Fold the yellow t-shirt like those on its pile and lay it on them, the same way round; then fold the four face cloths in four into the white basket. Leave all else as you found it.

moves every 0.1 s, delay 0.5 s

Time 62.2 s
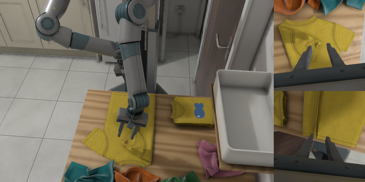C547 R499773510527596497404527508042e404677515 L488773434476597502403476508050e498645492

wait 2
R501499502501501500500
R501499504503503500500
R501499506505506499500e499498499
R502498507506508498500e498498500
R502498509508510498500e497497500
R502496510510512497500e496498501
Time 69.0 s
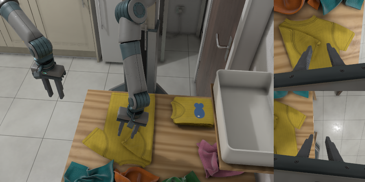C547 R412731460501600498403501525042e364636527 L488772434476597502403476508050e498644491

hold
hold
R502498501
hold
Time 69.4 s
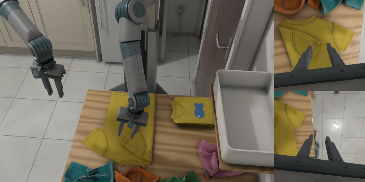C547 R412731461500600500403500526042e364636527 L488772434476597502403476508050e498644491

hold
L514496490499502497497
L527494480499504494500
L537492470498505491500
L540491467498505490497
L541491467498505489500
L542491467498505489500
L541491467498505489500e532521489
L540492469498505490500
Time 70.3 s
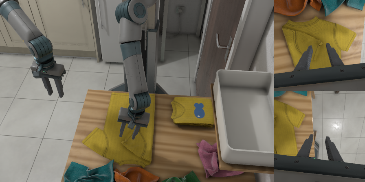C547 R412730461500600500403500526042e364636527 L492771432479598502403479509047e499645491

L529493478498504493500
L517496489499502496497
hold
hold
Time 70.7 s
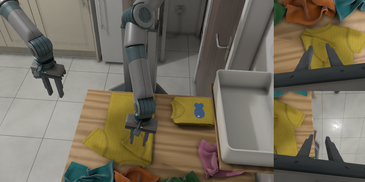C547 R412730461500600500403500525042e364636527 L504769421490600502402490515044e505649488

hold
hold
hold
hold
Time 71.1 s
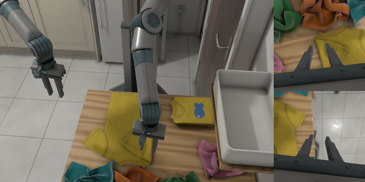C547 R412730461500600500403500525042e364636527 L515767412500600500402500520041e513654485

hold
hold
hold
L502499502
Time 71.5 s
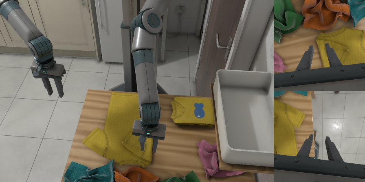C547 R412730461500600500403500526042e364636527 L515767412500600500402500520041e513654485

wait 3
Le502511503
Le500515505
Le498519507
Le499520508
Le501520507
Le503520506
Le504520506
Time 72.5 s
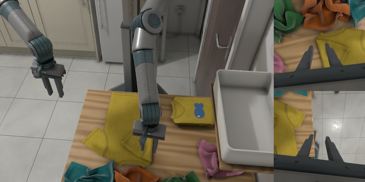C547 R412730461500600500403500525042e364636527 L515767412500600500402500520041e513654485

Le504520506
Le506520505
L501498501e507519505
Le509518504
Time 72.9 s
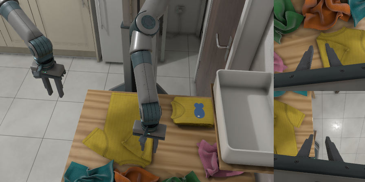C547 R412730461500600500403500525042e364636527 L515767412500600500402500520041e510659488

Le510518504
Le511518504
Le512518504
Le512517503
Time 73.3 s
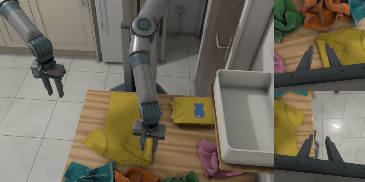C547 R412730461500600500403500525042e364636527 L515767412500600500402500520041e509665491

Le514516502
Le515515501
Le516515501
Le517514501
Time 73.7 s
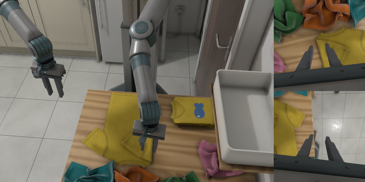C547 R412730461500600500403500526042e364636527 L515767412500600500402500520041e510670493

Le517513500
Le518511499
Le519510498
Le520509498
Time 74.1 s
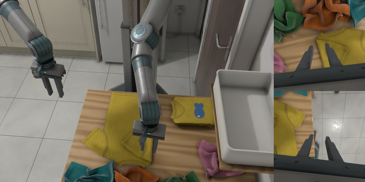C547 R412730461500600500403500525042e364636527 L515767412500600500402500520041e512676495

Le520509497
Le520507497
Le521506496
Le519504496
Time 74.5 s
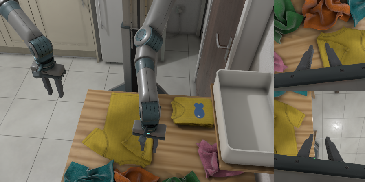C547 R412730461500600500403500525042e364636527 L515767412501600500402500520041e515681496

hold
hold
hold
hold
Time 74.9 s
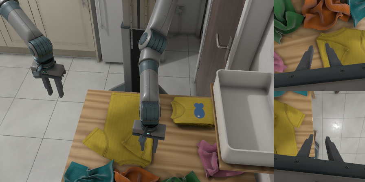C547 R412730461500600500403500526042e364636527 L515767412501600500402501520041e520686497

hold
L501498501e508496495
Le512497495
Le518499494
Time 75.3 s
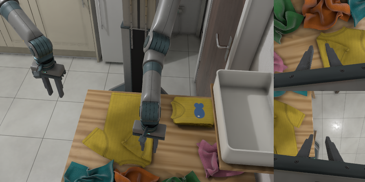C547 R412730461500600500403500526042e364636527 L515767412500600500402500520041e524688497

Le520499494
Le519499494
Le519497493
Le518496493
Le519494492
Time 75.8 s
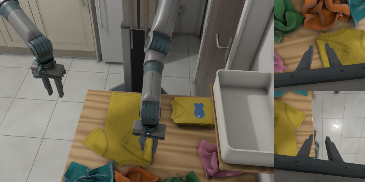C547 R412730461500600500403500525042e364636527 L515767412500600500402500520041e526688497

Le519494492
Le519492491
Le517491491
Le516490491
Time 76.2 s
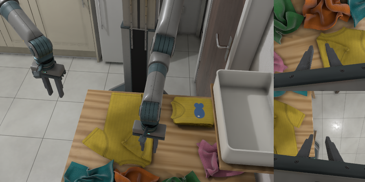C547 R412730461500600500403500525042e364636527 L515767412501600500402501520041e531690496

L501499502500501501500e515490491
Le514489491
Le513488490
L501498502e512486490
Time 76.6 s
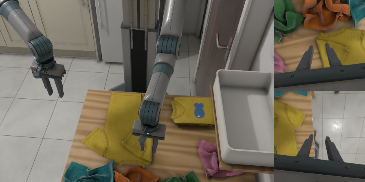C547 R412730461500600500403500526042e364636527 L515767412501600500402501520041e538690494

Le511485489
Le510485489
Le508485490
Le507484490
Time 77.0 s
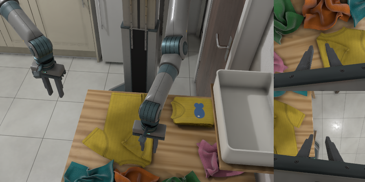C547 R412730461500600500403500526042e364636527 L515767412500600500402500520041e544689492

Le505483490
Le504482490
Le503482490
Le502482490
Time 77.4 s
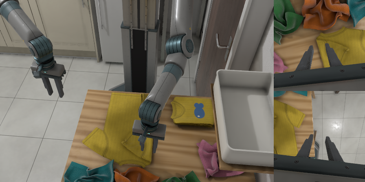C547 R412730461500600500403500526042e364636527 L515767412500600500402500521041e549686490

Le500482490
L496498511500499500500
L489498526
L481499540500498500500e523510506
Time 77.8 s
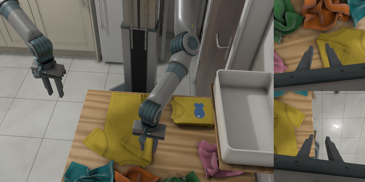C547 R412730461500600500403500525042e364636527 L515767412500600500402500521041e553682487

L478499548
L477499551
L476499552501498501500
L477499552
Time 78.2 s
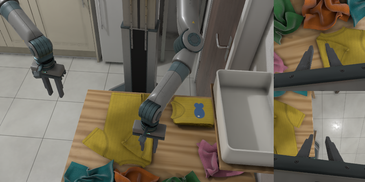C547 R412730461500600500403500525042e364636527 L515767412500600500402500520041e556677485

L476499552501498501500
L477499552
L477499552500498500500
L478499553e499512509
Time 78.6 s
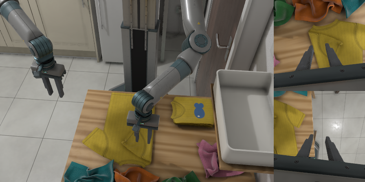C547 R412730461500600500403500525042e364636527 L508767426501600499402501519041e565681487

L477499554501498500500e497512508
L478499554501498500500
L478500554
L478500554501498500500
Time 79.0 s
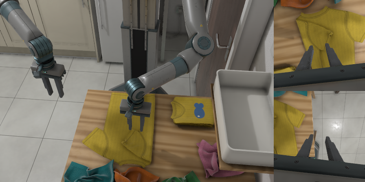C547 R412730461500600500403500526042e364636527 L500767442500600500401500517041e569686491

L478502555
L479504556500498500500
L479507557
L480510557500498500500
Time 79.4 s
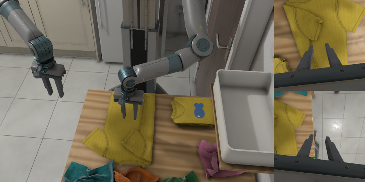C547 R412730461500600500403500525042e364636527 L492767459500600500401500515041e570690494

L479513558e483520517
L479516558500498500500e482520519
L480518559
L480519559500498500500
